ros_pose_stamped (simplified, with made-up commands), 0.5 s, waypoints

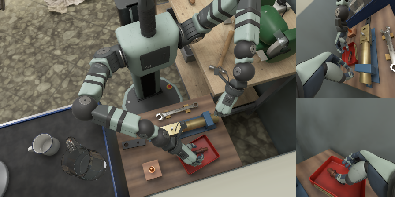R 580 7 68, -7 63 -78, 99 14 2, 31, tips 13 17 104, 18 60 105, 3 61 105, -10 61 102. L 471 137 139, -1 0 -100, -65 76 0, 5, tips 13 -27 105, 13 -51 105, 6 -38 52, -8 -36 47. Base. Camera 664 -186 937, -40 9 -91, 35 93 -6
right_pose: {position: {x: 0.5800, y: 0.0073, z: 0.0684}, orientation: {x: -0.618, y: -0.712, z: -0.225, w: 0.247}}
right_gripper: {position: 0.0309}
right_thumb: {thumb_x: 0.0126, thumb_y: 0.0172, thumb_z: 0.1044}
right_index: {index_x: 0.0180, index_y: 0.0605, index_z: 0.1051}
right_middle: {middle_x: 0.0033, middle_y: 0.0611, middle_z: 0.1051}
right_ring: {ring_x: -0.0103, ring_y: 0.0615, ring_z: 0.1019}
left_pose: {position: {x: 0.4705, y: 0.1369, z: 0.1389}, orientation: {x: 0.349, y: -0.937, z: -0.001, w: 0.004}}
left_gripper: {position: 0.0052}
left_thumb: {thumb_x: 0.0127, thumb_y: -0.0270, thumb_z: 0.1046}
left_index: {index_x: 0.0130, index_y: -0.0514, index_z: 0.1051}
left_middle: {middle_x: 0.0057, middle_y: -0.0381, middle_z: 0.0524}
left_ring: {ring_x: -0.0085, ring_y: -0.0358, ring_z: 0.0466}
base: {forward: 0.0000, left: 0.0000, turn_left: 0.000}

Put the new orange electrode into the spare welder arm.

right_pose: {position: {x: 0.5799, y: -0.0084, z: 0.1355}, orientation: {x: -0.624, y: -0.717, z: -0.207, w: 0.232}}
right_gripper: {position: 0.0323}
right_thumb: {thumb_x: 0.0126, thumb_y: 0.0162, thumb_z: 0.1044}
right_index: {index_x: 0.0180, index_y: 0.0615, index_z: 0.1051}
right_middle: {middle_x: 0.0033, middle_y: 0.0621, middle_z: 0.1051}
right_ring: {ring_x: -0.0103, ring_y: 0.0625, ring_z: 0.1019}
left_pose: {position: {x: 0.4709, y: 0.1371, z: 0.1389}, orientation: {x: 0.349, y: -0.937, z: -0.001, w: 0.003}}
left_gripper: {position: 0.0001}
left_thumb: {thumb_x: 0.0135, thumb_y: -0.0381, thumb_z: 0.1015}
left_index: {index_x: 0.0149, index_y: -0.0398, index_z: 0.1012}
left_middle: {middle_x: 0.0056, middle_y: -0.0382, middle_z: 0.0523}
left_ring: {ring_x: -0.0085, ring_y: -0.0359, ring_z: 0.0465}
